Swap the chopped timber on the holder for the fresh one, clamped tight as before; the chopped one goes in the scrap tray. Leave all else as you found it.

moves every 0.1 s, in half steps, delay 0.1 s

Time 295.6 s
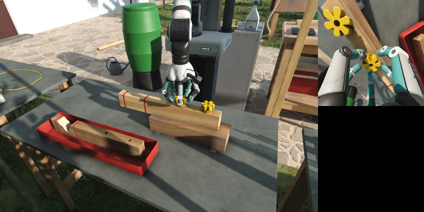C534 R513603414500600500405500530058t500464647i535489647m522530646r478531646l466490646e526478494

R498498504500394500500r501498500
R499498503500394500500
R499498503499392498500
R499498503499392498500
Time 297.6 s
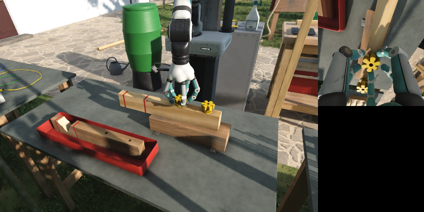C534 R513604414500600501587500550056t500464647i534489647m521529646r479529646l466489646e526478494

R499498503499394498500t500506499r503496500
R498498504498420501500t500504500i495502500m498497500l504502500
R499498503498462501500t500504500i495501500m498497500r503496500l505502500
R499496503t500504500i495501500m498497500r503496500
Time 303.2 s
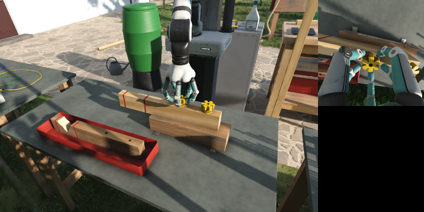C534 R513604414500600500548500412056t500463647i535489647m521529647r479529646l466489646e526478494

R499498503500394500500
R499498503500394500500
R498496504500394500500t500503500i497501500m498498500r501499501l501501501
R499496503500394500500t500506500i494502500m497495500r503497501l504502501
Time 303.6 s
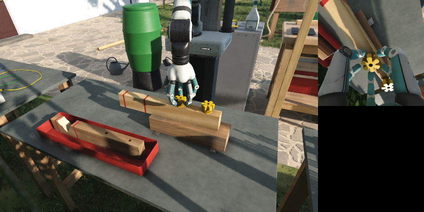C534 R513604414500600500596500471056t500464647i535489647m521529647r479529646l466489646e526478494

R498498501500402500500m497495500r503496500l504502500
R499498503500438500500t500506500i494502500m497495500r504495500l506502500
Rt500506500i494502500m496495500r504495500l506502500
R499498503t500501500i499500500m496495500r503495500
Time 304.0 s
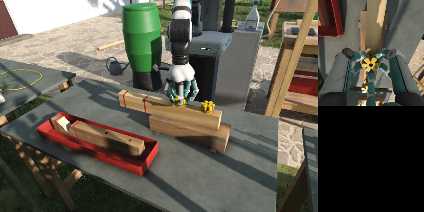C534 R513604414500600501596500527045t500469647i529491647m518524647r482525647l470491647e526479494

R499498503500500500500t500500499m499499499r504495499l501500499
Ri500499499r504495499
R498500501500506500500t500506498i494502498m496495498r502496498l506502498
R498498501499544498500t500514495i483505493m490486493r508489494l517505493
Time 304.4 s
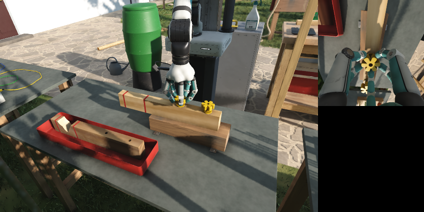C534 R513604414500600501596500527041t500468647i529491647m517523647r485521647l471491647e526478494

R499498503499584498500t500521491i473509486m484478487r513481487l526508487
R499498503500602500500t500524488i468510481m482474482r516475482l531509482
R499498503501606502500
R499498503500606500500m486475484r514476483l530506483
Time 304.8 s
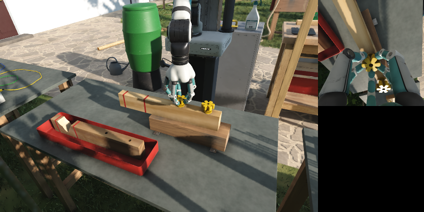C534 R513604414500600501595500469035t500471647i527492647m513521646r487520646l473493646e526479494

R499496503500606500500
R499496503500606500500m487476484r513476484l530505483
R499498503500606500500
R499496503498606501500
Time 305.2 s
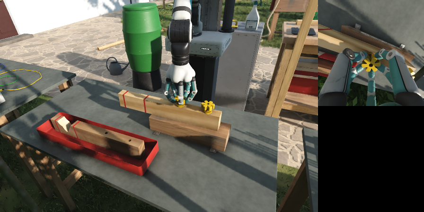C534 R513604414500600501545501411035t500471647i527492647m513521646r487520646l473493646e526479494

R499496503498608501500
R499498503499608498500m488475484r512475484l530504483
R499498503499606498500
R499496503500606500500
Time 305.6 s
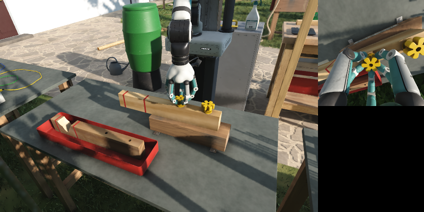C534 R513604414500600500468500405035t500471647i527492647m513521646r487520646l473493646e526479494

R499496503500606500500
R499498503500596500500
R499496503498572501500m490475485l531504483
R499496503498550501500
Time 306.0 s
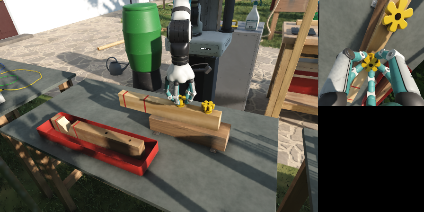C534 R513604414500600500414500450035t500471647i527492647m513520646r487520646l473493646e526479494

R501496502500542500500
R501496502500542500500r511475484
R501496502500542500500
R501496502500540500500
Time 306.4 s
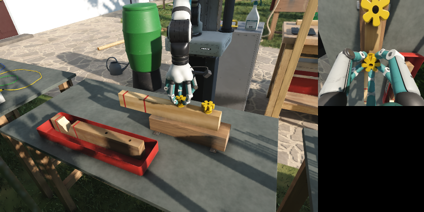C534 R513604414500600500402500480035t500471647i527492647m513520646r487520646l473493646e526479494

R501496502500540500500
R501496502500542500500i469509481m491474485r510475485
R501496502500542500500
R501496502500540500500
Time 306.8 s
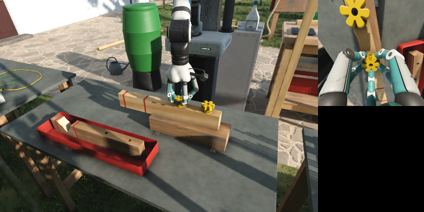C534 R513604414500600500401500510035t500471647i527492647m513520646r487520646l473493646e526479494

R501496502500540500500
R501496502500542500500i470510482m491475486r508475485l532502483
R501496502500544500500
R500496500498540501500i470512481r506473485l532501482
